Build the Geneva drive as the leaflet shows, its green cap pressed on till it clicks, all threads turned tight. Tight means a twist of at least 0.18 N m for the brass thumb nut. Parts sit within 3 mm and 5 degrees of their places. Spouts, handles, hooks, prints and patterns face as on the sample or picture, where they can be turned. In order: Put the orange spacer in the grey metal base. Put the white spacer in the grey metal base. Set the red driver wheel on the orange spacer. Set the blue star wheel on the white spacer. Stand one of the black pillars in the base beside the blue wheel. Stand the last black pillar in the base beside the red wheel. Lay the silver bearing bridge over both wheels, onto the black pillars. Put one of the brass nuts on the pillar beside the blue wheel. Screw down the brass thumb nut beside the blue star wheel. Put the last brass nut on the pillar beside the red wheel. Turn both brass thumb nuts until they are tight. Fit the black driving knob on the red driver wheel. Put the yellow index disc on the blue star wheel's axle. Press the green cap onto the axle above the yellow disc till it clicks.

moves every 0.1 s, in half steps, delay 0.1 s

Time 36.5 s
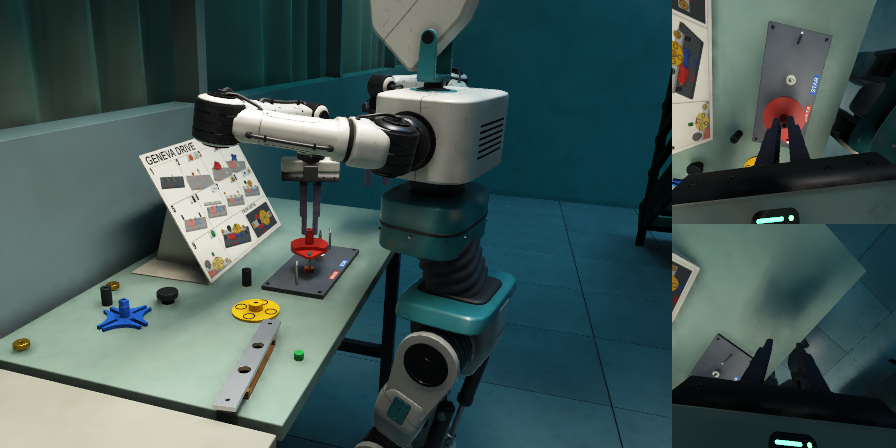C518 R536597639500600500597500525042e592531689 L493609565500600500600500505013e455535500

hold
L500498500
L500500500
L500516500
L500532500
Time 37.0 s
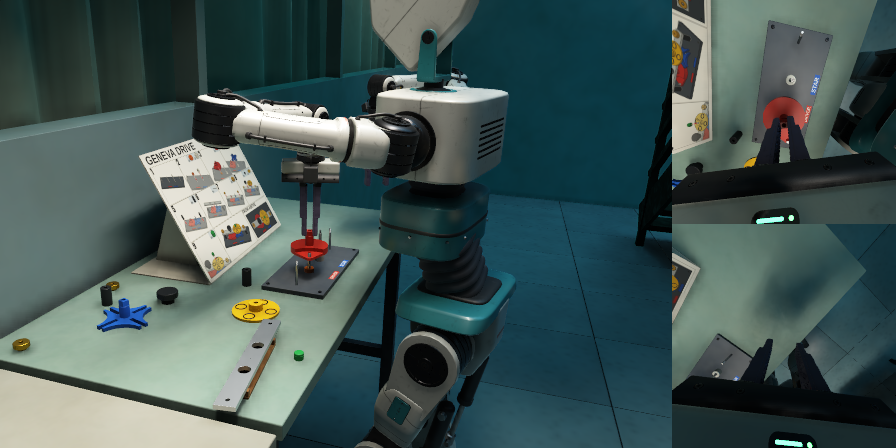C518 R536597639500600500597500525042e592531689 L493610565500600500600500505013e455537500

L500540500
L500538500
L500530500
L500520500
